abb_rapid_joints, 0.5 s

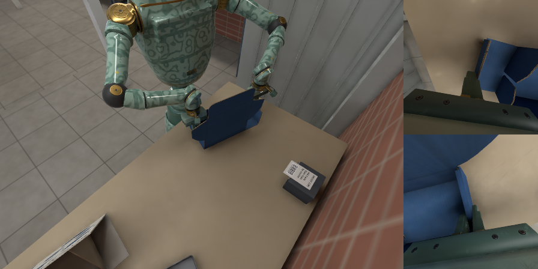R joints 69 35 -100 110 75 -89 115, 405 -133 53, 20 -2 -98, -8 -100 1, 9. L joints 63 44 -84 102 93 -95 84, 427 213 67, 0 0 -100, -6 -100 0, 0. Torso joints 386. Base. Camera 917 -411 836, -50 30 -81, 54 84 -2
T_ROB_R: MoveAbsJ [69.3,34.7,-100.2,109.7,75.1,-89.0,114.5], vmax, fine, tool0;
T_ROB_R: g_MoveTo 8.9;
T_ROB_L: MoveAbsJ [63.5,44.4,-84.0,101.9,93.3,-94.7,83.7], vmax, fine, tool0;
T_ROB_L: g_MoveTo 0.0;
Set_torso [386.5];
Set_base [0.0,0.0,0.0];

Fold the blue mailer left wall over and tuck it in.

T_ROB_R: MoveAbsJ [68.9,34.5,-100.2,109.3,74.2,-88.3,114.5], vmax, fine, tool0;
T_ROB_R: g_MoveTo 0.0;
T_ROB_L: MoveAbsJ [59.0,48.4,-76.2,103.2,99.5,-82.2,70.7], vmax, fine, tool0;
T_ROB_L: g_MoveTo 40.0;
Set_base [0.0,0.1,0.0];
